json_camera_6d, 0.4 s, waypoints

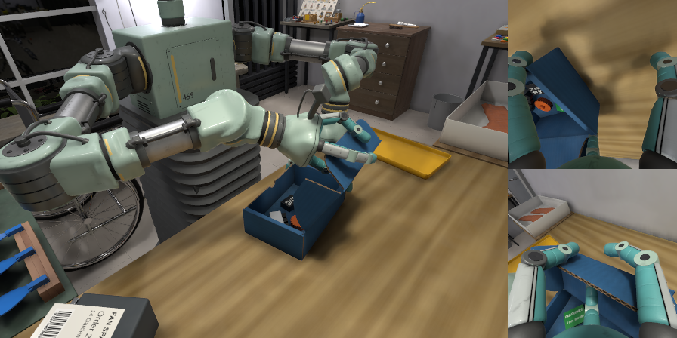R 187 -27 526, 96 23 16, -19 95 -25, 38, tips 0 -30 147, 24 13 146, -21 10 145. L 179 8 767, -6 91 42, 57 -31 76, 142, tips 0 88 143, 78 -44 142, -78 -43 142. Base. Camera 485, -5 -83 -56
{"right": {"position": [0.187, -0.027, 0.526], "rotation": [0.205, -0.211, -0.956, -0.186, 0.950, -0.250], "gripper": 0.038, "thumb": [0.000, -0.030, 0.147], "index": [0.024, 0.013, 0.146], "middle": [-0.021, 0.010, 0.145]}, "left": {"position": [0.179, 0.008, 0.767], "rotation": [-0.816, -0.281, 0.504, 0.575, -0.311, 0.757], "gripper": 0.142, "thumb": [0.000, 0.088, 0.143], "index": [0.078, -0.044, 0.142], "middle": [-0.078, -0.043, 0.142]}, "base": [0.000, 0.000, 0.000]}

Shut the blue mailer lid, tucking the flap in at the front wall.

{"right": {"position": [0.165, -0.059, 0.526], "rotation": [0.281, 0.000, -0.960, -0.588, 0.790, -0.172], "gripper": 0.070, "thumb": [0.000, -0.039, 0.147], "index": [0.035, 0.020, 0.146], "middle": [-0.041, 0.025, 0.146]}, "left": {"position": [0.179, 0.011, 0.771], "rotation": [-0.812, -0.294, 0.505, 0.581, -0.321, 0.748], "gripper": 0.142, "thumb": [0.000, 0.088, 0.143], "index": [0.056, -0.037, 0.150], "middle": [-0.053, -0.041, 0.149]}, "base": [0.000, 0.000, 0.000]}
